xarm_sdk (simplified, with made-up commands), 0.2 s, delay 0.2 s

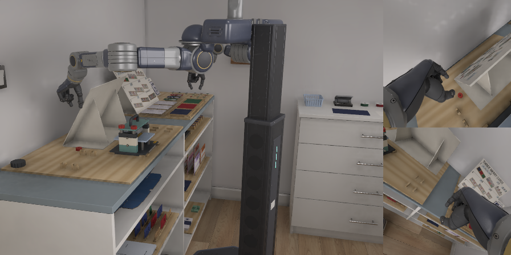R 387 -299 214, -1 -1 -100, 94 34 -1, 17, tips 15 25 124, 15 69 125, 6 43 74, -10 40 66, -22 39 60. L 588 342 211, 2 -26 -96, -100 -7 0, 22, tips 15 -21 125, 15 -72 126, 7 -44 74, -10 -40 65, -22 -39 59. Base. Camera -665 1453 569, 50 -82 -27, -85 -53 1
right.set_servo_cartesian([387.3, -298.9, 213.6, -179.5, 0.2, 110.0])
right.set_gripper_position(147)
right.move_thumb(14.8, 24.5, 124.0)
right.move_index(15.4, 69.0, 125.3)
right.move_middle(6.2, 43.3, 74.0)
right.move_ring(-9.9, 40.0, 66.2)
right.move_little(-21.5, 38.8, 59.6)
left.set_servo_cartesian([587.7, 341.6, 211.3, 179.9, -15.3, -86.1])
left.set_gripper_position(191)
left.move_thumb(15.5, -21.4, 124.7)
left.move_index(15.4, -72.1, 125.7)
left.move_middle(6.6, -43.9, 73.8)
left.move_ring(-9.5, -40.4, 65.5)
left.move_little(-21.5, -39.3, 59.1)
base.move(0.0, 0.0, 0.0)

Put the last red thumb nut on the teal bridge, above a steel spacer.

right.set_servo_cartesian([387.6, -299.2, 213.4, -179.4, 0.2, 110.0])
right.set_gripper_position(145)
right.move_thumb(14.3, 24.3, 124.0)
right.move_index(15.4, 68.7, 125.2)
right.move_middle(6.6, 43.2, 74.1)
right.move_ring(-10.0, 40.0, 65.6)
right.move_little(-21.3, 38.7, 59.7)
left.set_servo_cartesian([587.6, 341.0, 127.0, 180.0, -15.1, -86.2])
left.move_thumb(15.6, -21.3, 124.7)
left.move_index(15.3, -72.2, 125.7)
left.move_middle(6.6, -43.9, 73.9)
left.move_ring(-9.5, -40.2, 65.0)
left.move_little(-21.4, -39.3, 59.2)
base.move(-0.1, 0.2, 0.0)
